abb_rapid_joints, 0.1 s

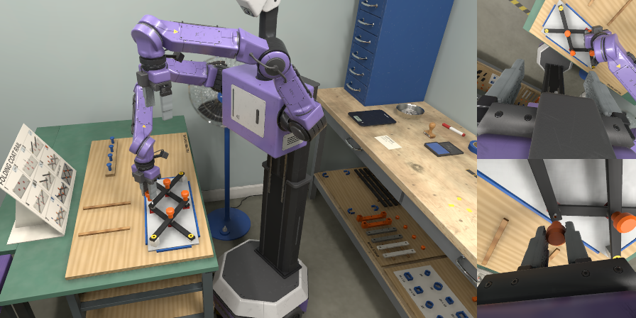R joints 110 18 49 90 95 67 -163, 518 -88 118, 0 0 -100, -37 93 0, 28. L joints 152 -2 32 56 29 -122 70, 520 76 529, 0 0 -100, 0 -100 0, 94. Torso joints 821. Base. Camera 948 993 1001, -52 -66 -54, -79 61 2
T_ROB_R: MoveAbsJ [110.5,18.4,48.5,90.1,94.7,67.4,-162.7], vmax, fine, tool0;
T_ROB_R: g_MoveTo 28.1;
T_ROB_L: MoveAbsJ [152.0,-1.8,32.1,56.3,28.8,-121.9,69.7], vmax, fine, tool0;
T_ROB_L: g_MoveTo 94.0;
Set_torso [821.2];
Set_base [0.0,0.0,0.0];

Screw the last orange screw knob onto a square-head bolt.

T_ROB_R: MoveAbsJ [110.2,19.1,47.9,92.2,93.7,65.9,-160.6], vmax, fine, tool0;
T_ROB_R: g_MoveTo 0.0;
